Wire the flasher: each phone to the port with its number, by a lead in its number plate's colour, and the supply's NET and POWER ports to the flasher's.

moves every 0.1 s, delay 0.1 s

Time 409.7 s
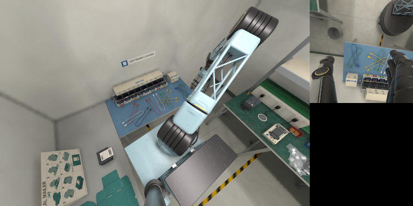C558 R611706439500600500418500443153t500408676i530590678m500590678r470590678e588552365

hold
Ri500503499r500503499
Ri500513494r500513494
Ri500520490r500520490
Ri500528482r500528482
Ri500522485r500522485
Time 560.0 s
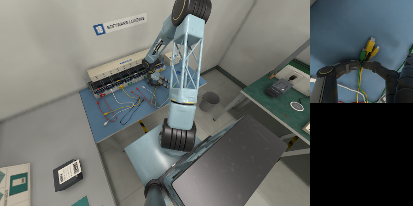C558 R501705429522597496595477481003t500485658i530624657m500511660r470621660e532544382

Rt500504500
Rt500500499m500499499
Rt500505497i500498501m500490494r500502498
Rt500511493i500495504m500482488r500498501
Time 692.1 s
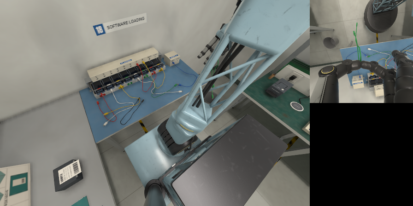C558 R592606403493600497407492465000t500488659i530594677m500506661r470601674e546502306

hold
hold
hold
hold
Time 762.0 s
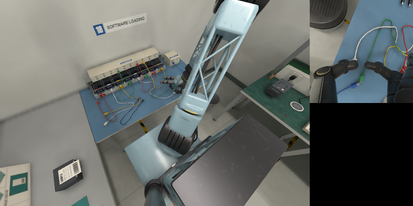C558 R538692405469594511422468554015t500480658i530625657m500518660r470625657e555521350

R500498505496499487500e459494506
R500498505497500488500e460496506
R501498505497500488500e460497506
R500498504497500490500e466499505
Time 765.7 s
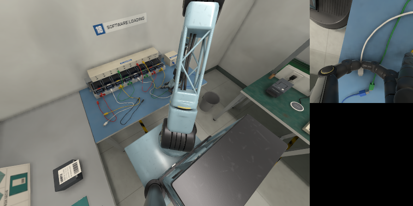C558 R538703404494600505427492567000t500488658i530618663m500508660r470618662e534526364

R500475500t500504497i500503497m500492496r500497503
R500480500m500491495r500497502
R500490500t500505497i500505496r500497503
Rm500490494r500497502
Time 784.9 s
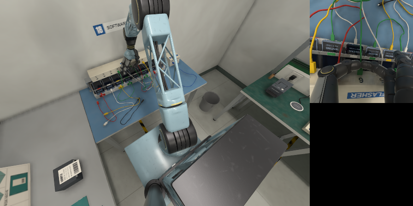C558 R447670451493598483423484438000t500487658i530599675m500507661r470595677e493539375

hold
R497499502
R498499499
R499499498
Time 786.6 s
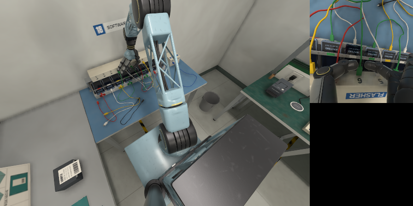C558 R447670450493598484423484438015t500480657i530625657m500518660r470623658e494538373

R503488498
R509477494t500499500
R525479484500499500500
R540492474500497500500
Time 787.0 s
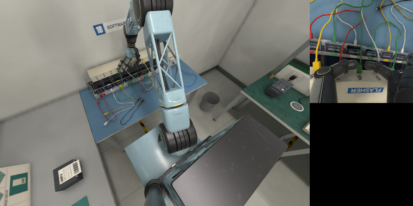C558 R450664448492598484423484438015t500480658i530625657m500518660r470624657e495535371

R549503470500496500500
R552507470500495500500
R553510474500494501500e523484485
R555512480501493501500
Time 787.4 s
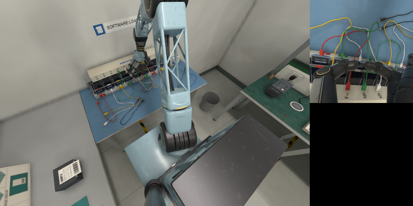C558 R470665436493599484428484433015t500480657i530625657m500518660r470624657e505526363

R557514487501492500500
R558516493500492500500
R558517499500492501500
R557517502500492501500
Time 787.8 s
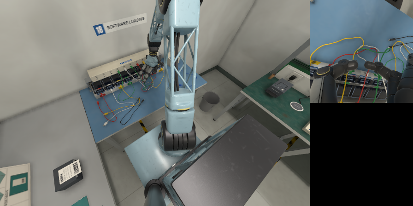C558 R494672431493599485436484425015t500480657i530625657m500518660r470624657e516522360

R557518503501492500500
R557518504501492500500
R558518504501492501500
R558517504501493501500
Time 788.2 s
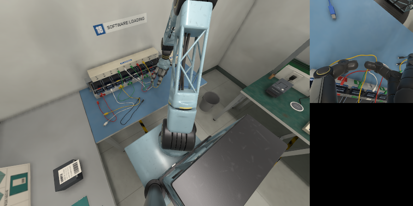C558 R518679432493599485446484417015t500479657i530625657m500518660r470624657e528525364

R557517503501493500500
R557517500501493500500e527511507
R557517497501494500500e528510505
R555515495501495501500e530510503
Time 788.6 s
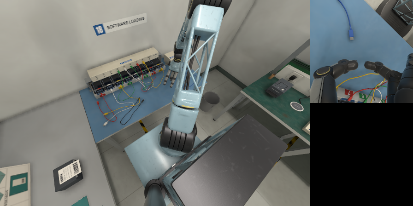C558 R542686433493599485455484412015t500479657i530625657m500518660r470624657e541530367

R546512495e533509499
R534509496500498500500e534508496
R518505497e522505497
R506502499
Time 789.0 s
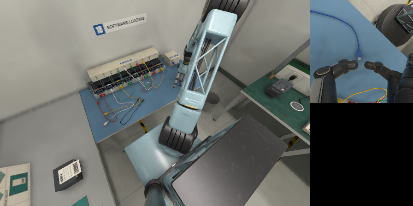C558 R559691431493599485460483410015t500479657i530625657m500518660r470624657e554534367

hold
hold
R506508496501498499500e509504500
R510517494501497499500e520509501
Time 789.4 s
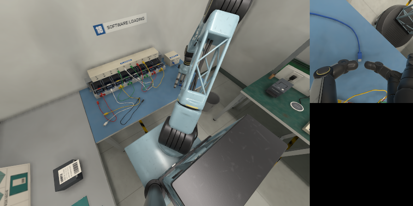C558 R560692431493599485460484410015t500479657i530625657m500518660r470624657e556534367

R512522493500497500500e524514503
R509522496500497500500e523515504
R505519497e521514503
R503516498e518512502
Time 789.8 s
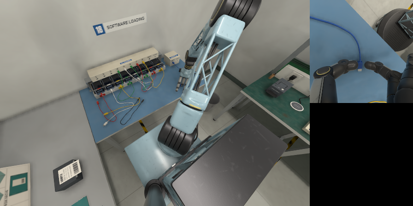C558 R564701429494599485464484408015t500479657i530625657m500518660r470624657e565539368

R501513499
R500510500
R500505500
hold
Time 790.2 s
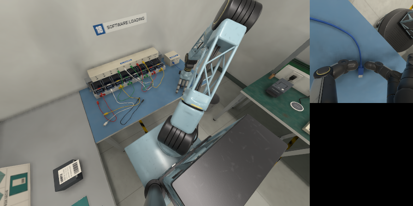C558 R564705428495599485464485408015t500480657i530625657m500518660r470624657e570543370

R500501499t500501501m500498500
Rt500504501m500495500
hold
Rt500504501m500495500
Rt500504500m500495500
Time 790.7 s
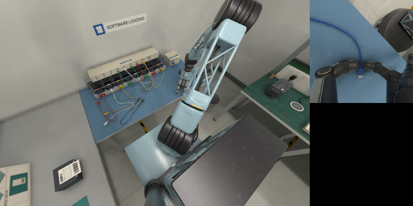C558 R564705428495599486464485408009t500482657i530625657m500514660r470624657e570544370

Rm500495500
Rt500503500m500495500
Rt500504500
hold
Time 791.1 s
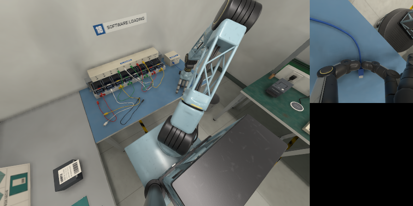C558 R564706428495599486464485408000t500486657i530625657m500509660r470624657e570544370

Rt500501499i500499501m500496498
Rt500502499i500496503m500494497r500497503
Ri500495505r500496503
Rt500502499i500494505m500494497r500495504
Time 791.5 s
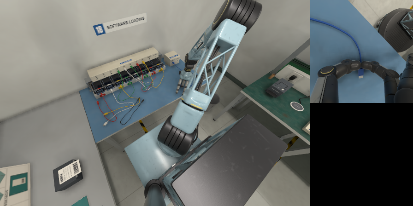C558 R564706428495599486464485408000t500487658i530624658m500508661r470624657e570544370

R500498500i500495504r500495504
R500495500
R500487500r500497503
R500480500i500497502r500496503
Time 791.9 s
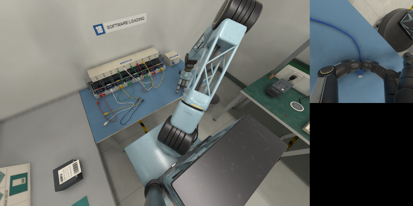C558 R564705428495599486464485408000t500487658i530617663m500508661r470618662e570543369

R500475500i500497502r500496503
R500477500i500496503r500496503
R500485500r500497502
hold
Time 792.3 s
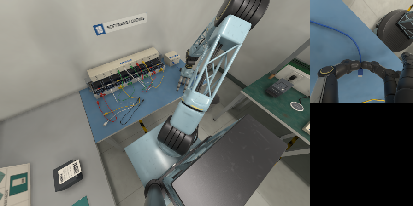C558 R564696428495599486464485408000t500487658i530614665m500508661r470614665e569538365

hold
Ri500499501
R498498501
R493490504500502501500
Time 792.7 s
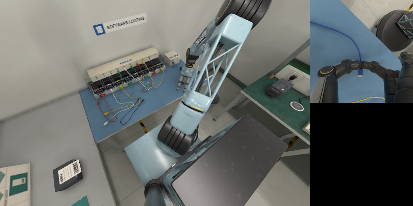C558 R564694428495599486464485408000t500487658i530612667m500508661r470612667e569537364

R486479507500504501500
R479467511501506500500
R472460514501508501500
R468459517501511501500
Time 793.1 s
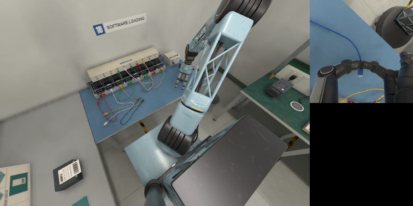C558 R559687431493599486459485410000t500487658i530612667m500508661r470612667e565533361

R465463518501512501500i500501499
R459471520501513502500r500501499
R455479522501514502500i500502498r500502499
R453488523502514502500i500503498r500503498
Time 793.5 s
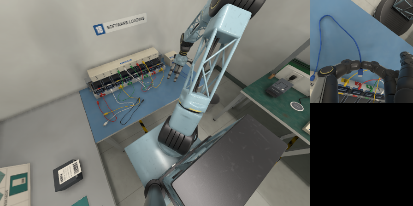C558 R544671439490599490445486418000t500487658i530612667m500508661r470612666e557527358

R451494524502514501500
R450498524502514501500i500502498r500502499
R450500525502513501500i500501499
R451501526502512501500
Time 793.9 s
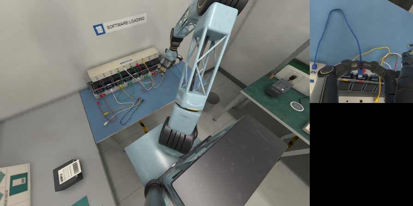C558 R524668449487599494429487431000t500487658i530615665m500508661r470615664e547527363

R452501526502511501500
R453503529502509501500r500500499
R457504531502507501500r500501499
R466503529r500500499
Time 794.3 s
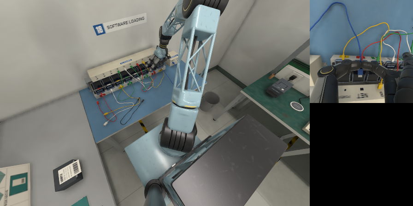C558 R504669460485599498419487443000t500487658i530616664m500508661r470616664e537532370

R477503524501501500500
R489502514
hold
Ri500499501r500499501
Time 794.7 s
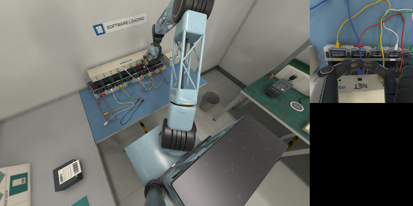C558 R493670470485599499417487446000t500487658i530616664m500508661r470616664e531538377

Ri500497502r500498502
hold
R499500502501500500500i500497502r500497503
R496500507502500498500
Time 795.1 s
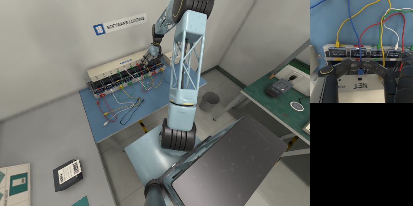C558 R493670470485599500417488446000t500487658i530614665m500508661r470614665e531538377

R494502510502499497500
R494503508i500499501
R497502504
R498501503501500500500r500500499
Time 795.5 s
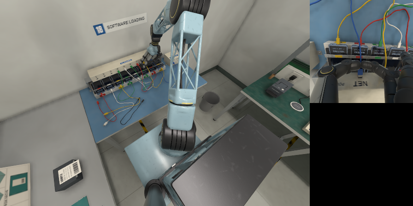C558 R491671473488599502417491445000t500487658i530612666m500508661r470612667e528539379

R497501503
R497500504499499502500r500499500
R498498504497498504500
R499499504497498504500
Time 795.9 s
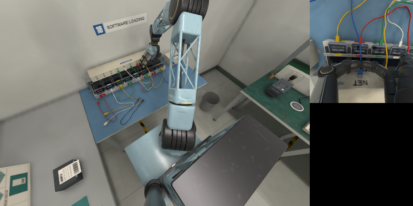C558 R490671475487599502418490444000t500487658i530612667m500508661r470612667e528540380

R497500504498498503500r500501500
R495499504499497502500i500501499r500502499
R495498505i500502498r500502499
R496499505500498500500t500504498m500494497
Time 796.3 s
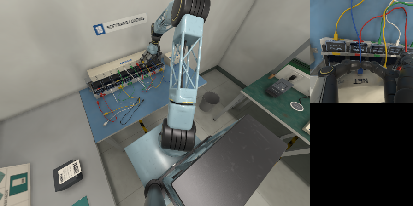C558 R489671476483598498420485442000t500486658i530612667m500507660r470613666e531543382

R496499505500498500500i500501499m500493496
R495499505t500505497m500492495
R495499506501499500500i500499501m500491495r500499501
Rt500506497
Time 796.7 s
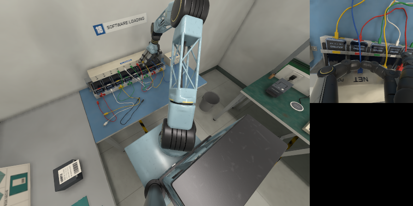C558 R489670477483598497421484440000t500486658i530613665m500507660r470614666e530544383

Rt500507496i500498502m500490494r500498501
hold
R496500504i500497502m500488493r500498501
R497500502t500508495i500497502r500498502
R498500500i500497502m500487492r500497502
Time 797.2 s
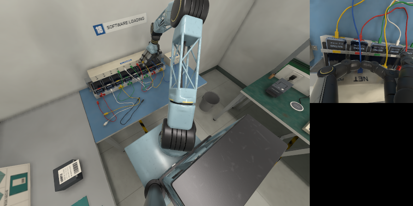C558 R489670477483599498421485440000t500486658i530611667m500507660r470611667e530544383

R499500498
R499500498t500509494i500497502m500485491
R499500498t500510494i500497502r500497501
Ri500497502m500484490r500497502
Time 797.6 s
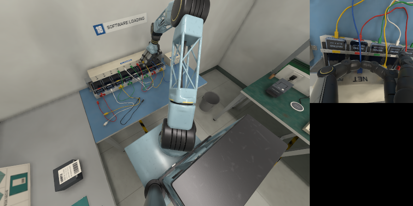C558 R489670477483599498421485440000t500486658i530607670m500507660r470607670e531544382

hold
Rt500512493i500498501m500483489r500497502
hold
R498500500t500513492i500498501m500481487r500497502
R497500501i500497501r500497501
R496500502t500514491i500496502m500480486r500497501
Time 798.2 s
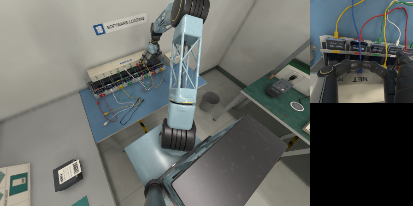C558 R489670477483599498421485440000t500486659i530604672m500507660r470603672e530544383

R495500503
R495499504i500497502m500479485r500498501
R495499504t500515491i500497502m500478485r500497502
hold
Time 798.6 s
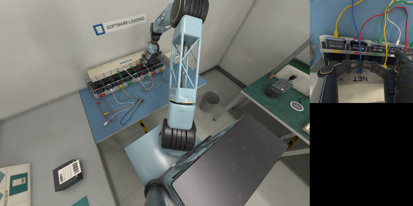C558 R488671477483599498421485440000t500486659i530600674m500507660r470600674e530544383

R496500503t500516490i500497501m500477484r500497502
hold
R496499502i500498501m500476483r500497501
R497499500
R499499498
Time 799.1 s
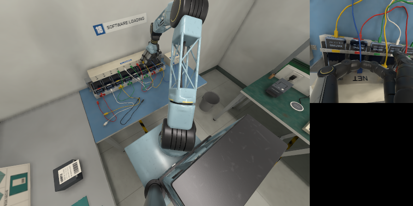C558 R488671478483599498421485440000t500486659i530596676m500507661r470596676e530544383

R500500496
R501500495
hold
hold
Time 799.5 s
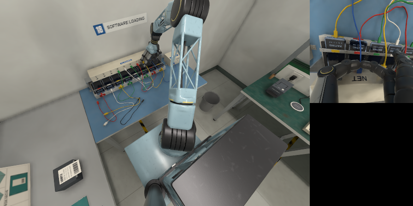C558 R488670477483599498421485440000t500486659i530596676m500506661r470595676e530544382

Rt500517489i500499500
Rt500513491i500504497m500482486r500506497
Rt500504496i500516491m500496494r500518490
Rt500496499i500522487m500509499r500522487
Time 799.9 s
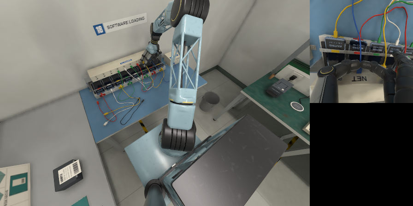C558 R488670477483599498422485440000t500486659i530597675m500506661r470597675e530544382

Rt500494499i500521486m500512499r500521486
Rt500493500i500515488m500513501r500516488
Ri500510492m500506501
Rt500498500
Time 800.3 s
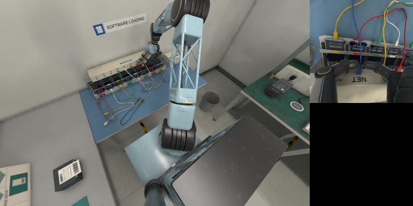C558 R488670476483599498422485440014t500481658i530621660m500518660r470622659e531543382

hold
hold
R503487497
R505476490500499500500
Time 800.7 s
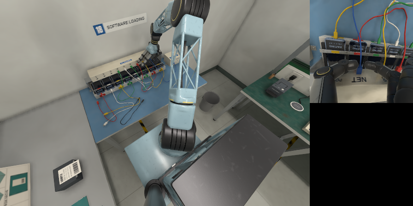C558 R489670476483599498422485440015t500480658i530625657m500518660r470625657e531543382

R505478470500496500500
R503491450499493500500
R502501440499491499500
R500505438499489499500
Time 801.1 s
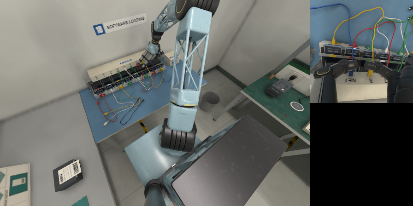C558 R490664461483599497426485435015t500480658i530625657m500518660r470625657e533534373

R491508439499486499500
R483509441499485499500
R472510445499484498500
R464511451499483498500e480490489
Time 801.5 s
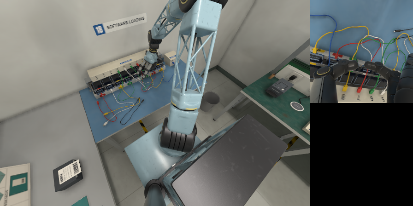C558 R486667436486599494440487421015t500480658i530625657m500518660r470625657e533524361

R457512457500482498500
R453512459500482499500
R452512460500482499500
R452512461500481498500
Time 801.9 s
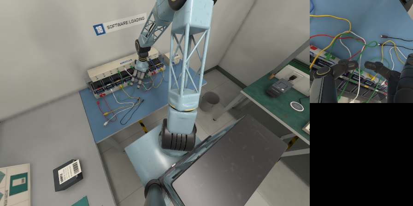C558 R468672418490599491462488408015t500480658i530625657m500518660r470625657e524521358

R452512461500480498500
R452511461500481499500
R453512460500481499500
R452512460501481499500
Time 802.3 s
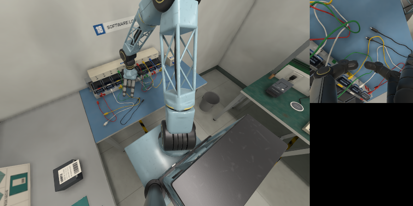C558 R448677402495599490488489401015t500480658i530625657m500518660r470625657e513522359

R451512460501482499500
R452511460501482499500
R453512460501483500500
R453512460501483500500
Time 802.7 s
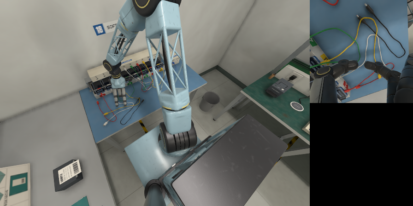C558 R428682385500600491515491402015t500480658i530625657m500518660r470625657e499525360

R454512459501484500500
R455512458501486499500
R457512456501488500500
R460512456500489500500
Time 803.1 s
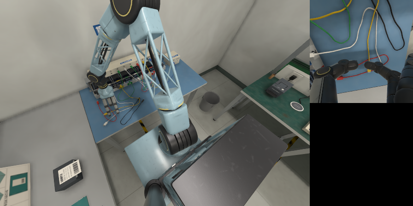C558 R409687368503600493536492407015t500480658i530625657m500518660r470625657e483529359

R468510462500491500500e467508489
R477508471500494500500e475505489
R488504483e487502494
R497501494500499501500e497501499
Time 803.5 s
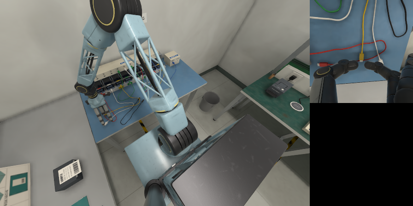C558 R397691353504600493547492412015t500480658i530625657m500518660r470625657e469533355

Re501499500
hold
R500501501
R506508503500502500500
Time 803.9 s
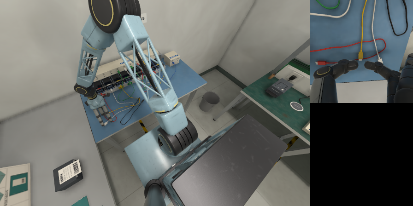C558 R397692353504600493547493412015t500480658i530625657m500518660r470625657e468533355

R512516505500503500500
R513521505500503500500
R511521504500502500500
R507519502
